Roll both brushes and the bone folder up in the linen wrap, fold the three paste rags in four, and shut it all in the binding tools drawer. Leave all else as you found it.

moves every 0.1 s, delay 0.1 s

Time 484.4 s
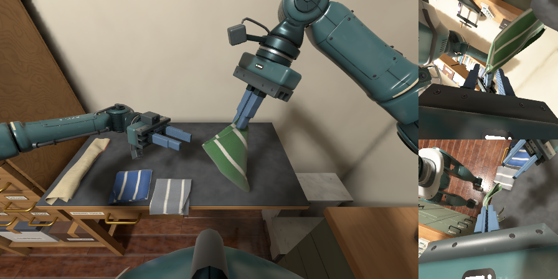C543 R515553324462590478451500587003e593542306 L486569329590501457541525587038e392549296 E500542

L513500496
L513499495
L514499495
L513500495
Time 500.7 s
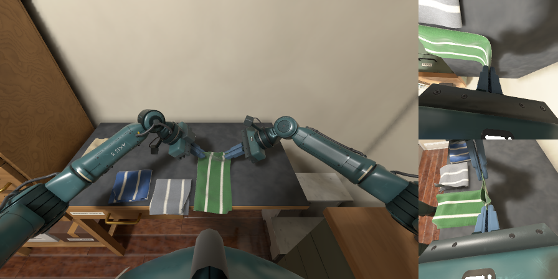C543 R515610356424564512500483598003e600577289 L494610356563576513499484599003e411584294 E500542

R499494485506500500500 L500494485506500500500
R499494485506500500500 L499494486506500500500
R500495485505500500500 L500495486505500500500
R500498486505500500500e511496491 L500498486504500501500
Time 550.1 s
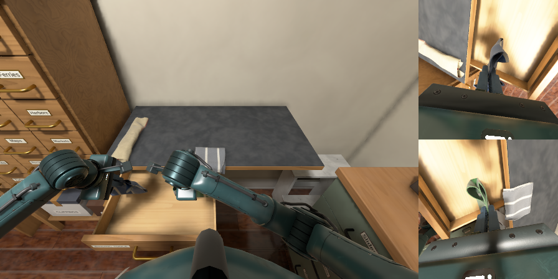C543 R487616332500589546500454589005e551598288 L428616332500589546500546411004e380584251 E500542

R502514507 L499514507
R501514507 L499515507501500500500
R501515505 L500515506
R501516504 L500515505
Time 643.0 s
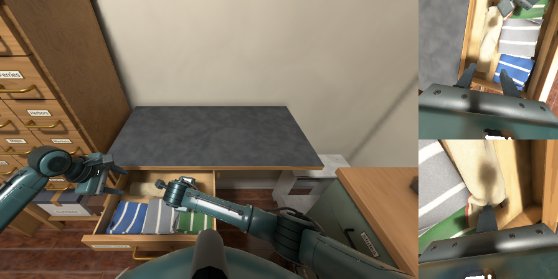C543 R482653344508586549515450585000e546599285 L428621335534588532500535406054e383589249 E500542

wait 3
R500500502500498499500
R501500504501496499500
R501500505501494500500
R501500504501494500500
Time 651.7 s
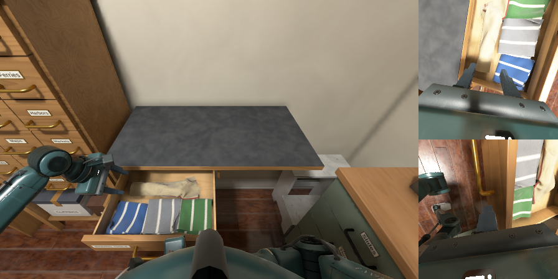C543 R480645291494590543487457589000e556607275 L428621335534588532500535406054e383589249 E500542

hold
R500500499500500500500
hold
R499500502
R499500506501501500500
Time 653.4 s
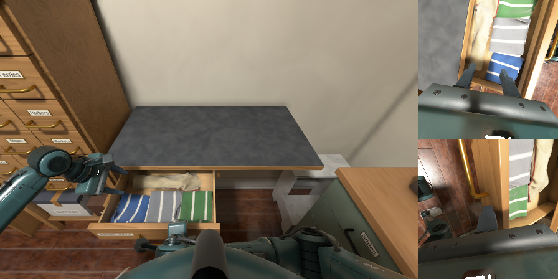C543 R479646304495586550491450586000e556605279 L428621335534588532500535406054e383589249 E500542

R500502520504502500500
R500502520504501500500
R500502520504501500500
R500502520504501501500
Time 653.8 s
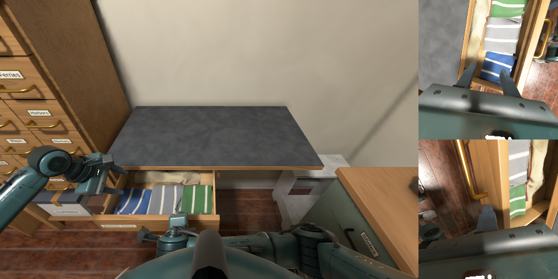C543 R479646310496584554493446584000e556604281 L428621335534588532500535406054e383589249 E500542

R500502518503501501500
R500502517503501500500
R500502516503501500500
R500502516503501500500
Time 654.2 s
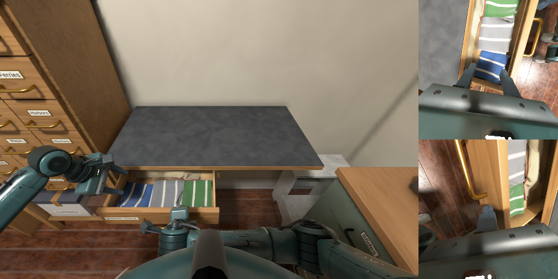C543 R479646316497581558495442581000e555603282 L428621335534588532500535406054e383589249 E500542

R500502516503500500500
R500502515503500500500
R500502510
R500502506
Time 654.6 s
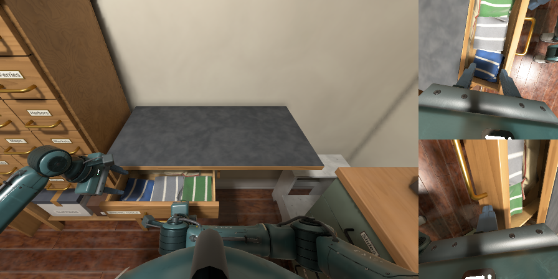C543 R479646321497579561496439579000e555602283 L428621335534588532500535406054e383589249 E500542

hold
hold
R500502510502501500500
R500502518503501501500
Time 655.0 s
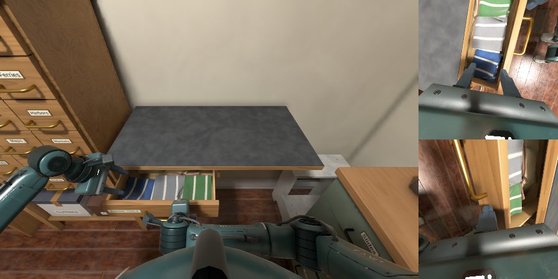C543 R479646322497579562496438579000e555602284 L428621335534588532500535406054e383589249 E500542

R500503522504501501500
R500503522504501500500
R500503521505501500500
R500503522505501500500
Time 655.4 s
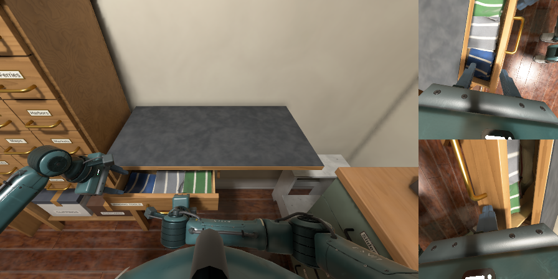C543 R479646330498575566498434575000e554601285 L428621335534588532500535406054e383589249 E500542

R500503522504501500500
R500503521504501500500
R500503520504501501500
R500503519504500500500e497495506
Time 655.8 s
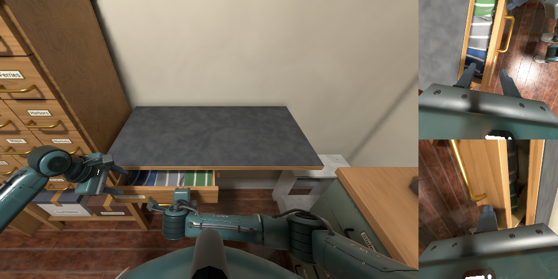C543 R479646337499570571499429570000e553600286 L428621335534588532500535406054e383589249 E500542

R500503519503500500500
R500502519503500500500
R500502518503501500500
R500502518504501500500
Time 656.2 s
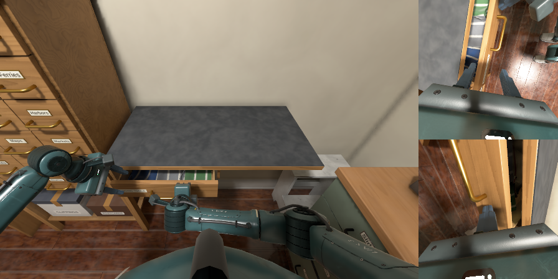C543 R479646344500567574499426567000e552598288 L428621335534588532500535406054e383589249 E500542

R500502518504500500500
R500502518504500500500
R500502516
R500502514501500501500
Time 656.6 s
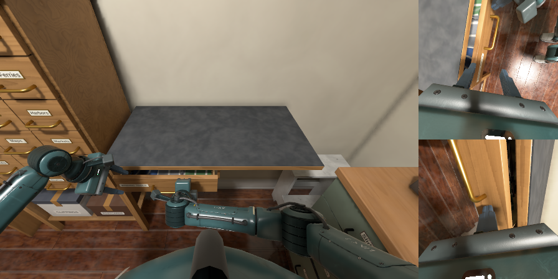C543 R479646350501563578500422563000e550598289 L428621335534588532500535406054e383589249 E500542

R500503513
R500503512501500500500
R500503512
R500502512501499500500
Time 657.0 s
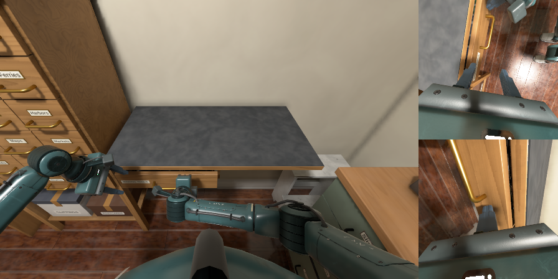C543 R479647354501562579500421562000e548597290 L428621335534588532500535406054e383589249 E500542

R500502512
R500502512501500500500
R500502512
R500502512
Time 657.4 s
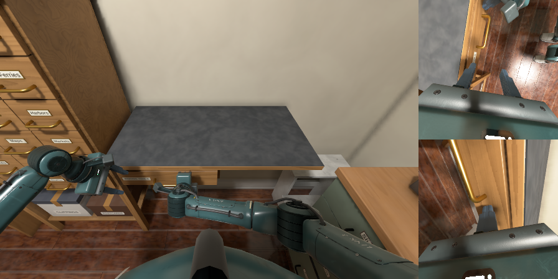C543 R479647358501560580500420560000e547596290 L428621335534588532500535406054e383589249 E500542

hold
R500502505
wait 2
R500502505
R500502508
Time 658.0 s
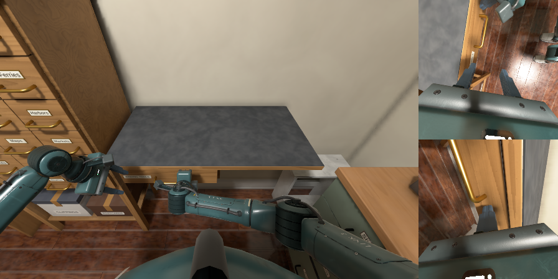C543 R479647360501560580500420560000e546595291 L428621335534588532500535406054e383589249 E500542

hold
hold
hold
R500502505
R500502506
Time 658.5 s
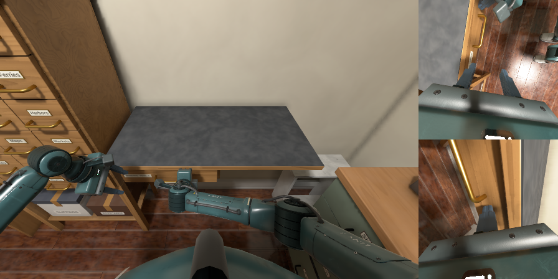C543 R479646361501560580500420560000e546595291 L428621335534588532500535406054e383589249 E500542

R500503506
hold
hold
R501501501 L500500500
R502500495 L500500498
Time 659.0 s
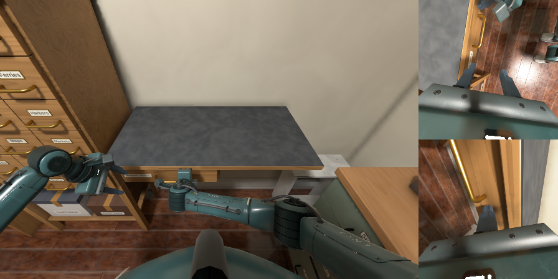C542 R479647362501560580500420560000e546595291 L428621335534588533500535406054e383589249 E500542

R502498490 L500499497
R501496487 L500498496
R501497487e507501500 L500499497
R502498488501500500500 L500500497
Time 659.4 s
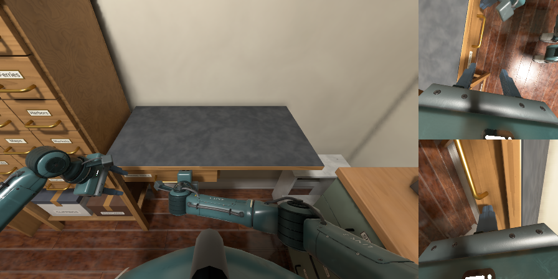C543 R480646358500561580500420561000e548596290 L428620334534588532500535406054e382588248 E500542

R501498492
L500499499
hold
hold
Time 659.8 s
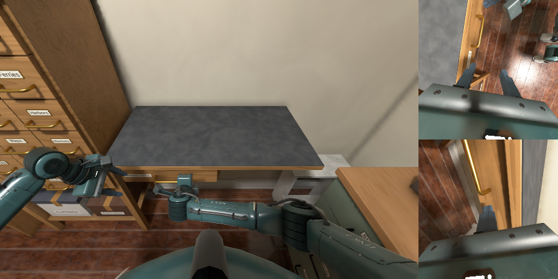C543 R480645354500560580500420560000e550596290 L428620333534588532500535406054e382588247 E500542

R507494493498499500540 L500499498500500500526
R514487486497498500540 L500498496
R519484483497498500540 L500497495
R518484483497498500540 L500498495
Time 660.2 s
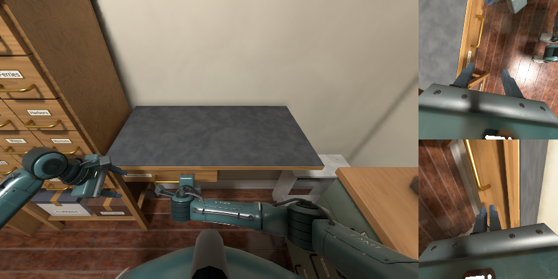C543 R483642351499562579499421562012e555596290 L429620332534588532500535406066e382588246 E500542

R517485483497498500540 L499498495
R517485483497497500540 L500497495e501501496
R517484483497497500540 L500497495
R518484484497498500532 L500498495
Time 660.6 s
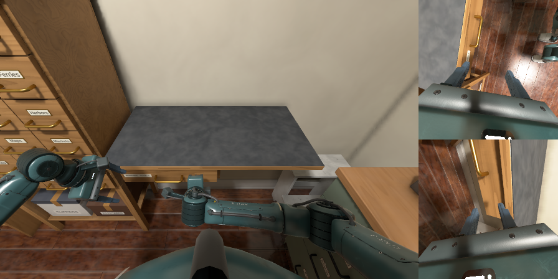C543 R490636344496565576497424565048e566596290 L428619330534588532500535406080e381587244 E500542

R520485486497498499500 L500497495
R523486487497498499500 L500497494
R524486487497498500500e527491499 L500497494
R524486487496498500500 L500497494
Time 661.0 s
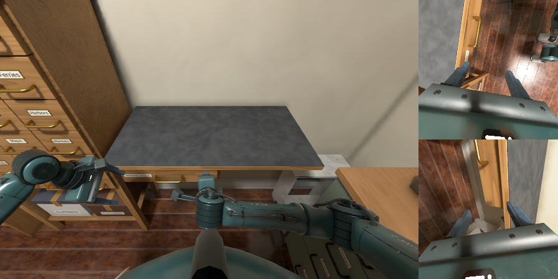C543 R499629337494568573494427568080e576594289 L428618328534588532500535406080e381587243 E500542

R524485487496498499500 L501497494
R524485488496498499500 L500497494
R524485488497498500500 L500497494
R522487489497498500500 L500498494
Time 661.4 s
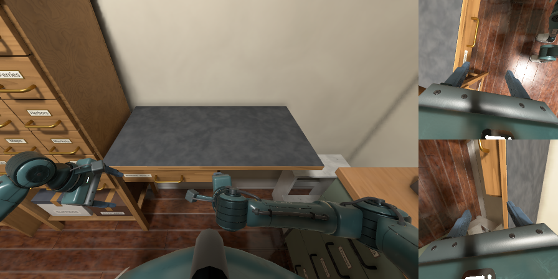C543 R509623332492572569492431572080e587590288 L428616325534588532500535406080e380586241 E500542

R514492492
L500499499
hold
hold
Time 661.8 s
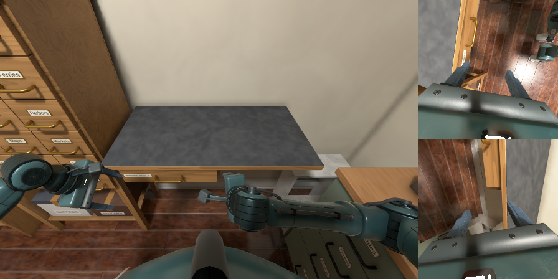C543 R515619328491574567490433573080e594587286 L428616324534588532500535406080e379585239 E500542

hold
hold
hold
hold
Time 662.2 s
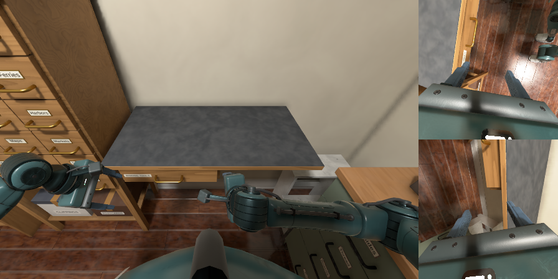C543 R515619328491574567490433573080e594587286 L428616324534588532500535406080e379585239 E500542

hold
hold
hold
hold
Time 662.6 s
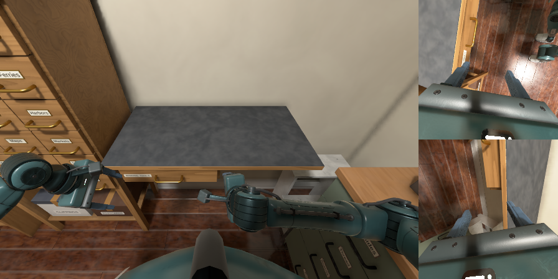C543 R515619328491574567490433573080e594587286 L428616324534588532500535406080e379585239 E500542

done
